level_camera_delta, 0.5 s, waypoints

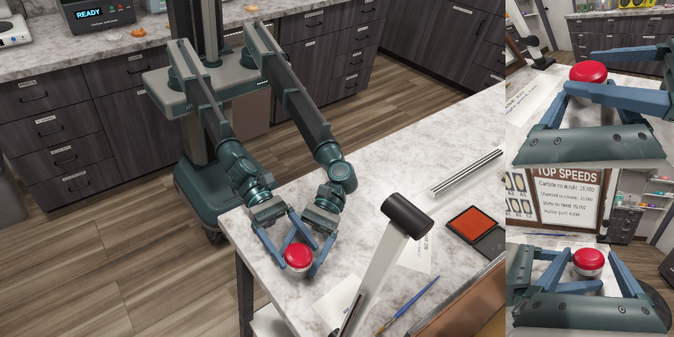R 98 626 396, 52 16 -84, -85 -1 -53, 74. L 99 665 396, -52 32 -79, -84 0 55, 68. Camera 1584, 0 69 72, 100 0 0

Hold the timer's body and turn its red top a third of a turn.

R494499508500500500500 L505499508500500500506
